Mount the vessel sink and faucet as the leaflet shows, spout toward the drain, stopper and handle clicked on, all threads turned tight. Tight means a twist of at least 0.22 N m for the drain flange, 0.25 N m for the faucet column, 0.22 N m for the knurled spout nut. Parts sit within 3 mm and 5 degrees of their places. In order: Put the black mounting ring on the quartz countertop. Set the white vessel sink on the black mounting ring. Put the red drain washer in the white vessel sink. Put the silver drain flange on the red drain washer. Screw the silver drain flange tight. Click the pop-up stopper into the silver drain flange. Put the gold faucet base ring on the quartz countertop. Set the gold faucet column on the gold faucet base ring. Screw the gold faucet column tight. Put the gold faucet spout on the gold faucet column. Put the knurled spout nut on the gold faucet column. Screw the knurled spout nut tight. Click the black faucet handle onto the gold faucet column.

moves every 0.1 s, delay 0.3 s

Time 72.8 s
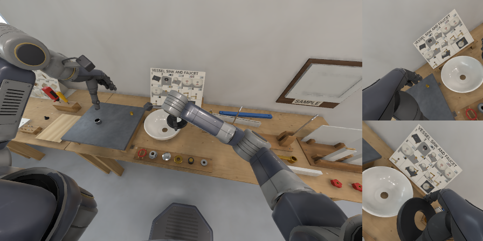C549 R495616352504600501504499600096t515488623i521607624m504608625r484632609l467611597e562595302 L428574345500600500487500401096t515512623i521394624m504394625r487393622l472396602e381571275

B532564496
B532563496
B532562496
B531561496
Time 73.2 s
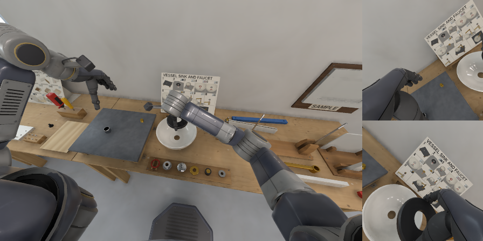C549 R496616352504600501504499600096t515488623i521607624m504608625r484632609l467611597e562595302 L428574345500600500487500401096t515512623i521394624m504394625r487393622l472396602e381571275

B530559496
B528556497
B527554497
B526551497
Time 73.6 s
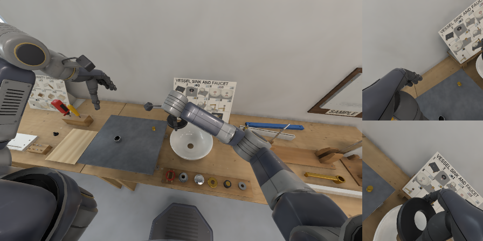C549 R496616352504600501504499600096t515488623i521607624m504608625r484632609l467611597e562595302 L428574345500600500487500401096t515512623i521394624m504394625r487393622l472396602e381570275

B524547497
B522544497
B520540497
B518536498
